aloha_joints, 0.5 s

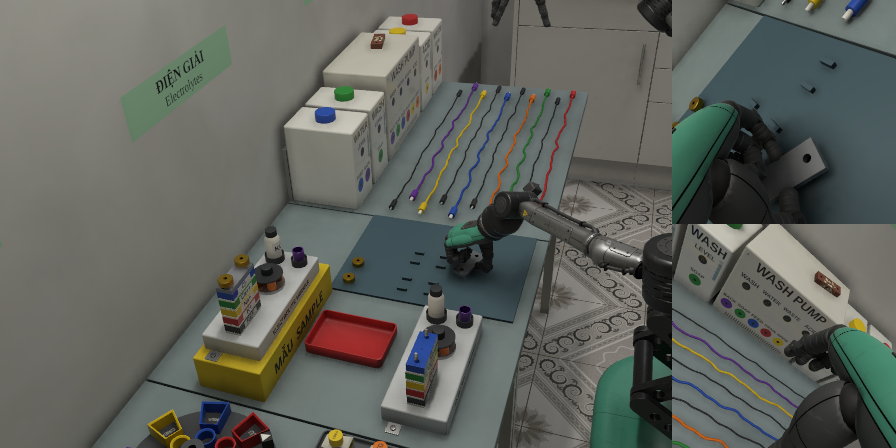R joints 129 62 -75 96 -94 97 -147, 518 -297 339, 0 0 -100, 100 0 0, 96, tips 15 -12 123, 21 106 124, 4 106 125, -13 107 122, -28 104 102. L joints 109 75 -106 118 69 -49 32, 522 245 12, 0 0 -100, -94 34 0, 15, tips 17 -26 106, 17 -66 108, 6 -44 70, -10 -40 62, -21 -39 56. Torso joints 186. Base. Camera 292 1412 929, 34 -76 -56, -93 -35 -8
[1.909, 1.301, -1.845, 2.059, 1.212, -0.852, 0.554, 0.15, 0.017, -0.026, 0.106, 0.017, -0.066, 0.108, 0.006, -0.044, 0.070, -0.010, -0.040, 0.062, -0.021, -0.039, 0.056, 2.255, 1.085, -1.313, 1.678, -1.633, 1.694, -2.561, 1.00, 0.015, -0.012, 0.123, 0.021, 0.106, 0.124, 0.004, 0.106, 0.125, -0.013, 0.107, 0.122, -0.028, 0.104, 0.102, 0.186, 0.000, 0.000, 0.000]

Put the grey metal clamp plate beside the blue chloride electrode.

[2.000, 1.477, -1.708, 1.960, 1.463, -1.018, 0.268, 0.00, 0.018, -0.034, 0.103, 0.018, -0.057, 0.104, 0.006, -0.044, 0.065, -0.010, -0.041, 0.057, -0.021, -0.041, 0.052, 2.255, 1.085, -1.313, 1.678, -1.633, 1.694, -2.562, 1.00, 0.015, -0.012, 0.123, 0.021, 0.106, 0.124, 0.004, 0.106, 0.125, -0.013, 0.107, 0.122, -0.028, 0.104, 0.102, 0.186, 0.000, 0.000, 0.000]
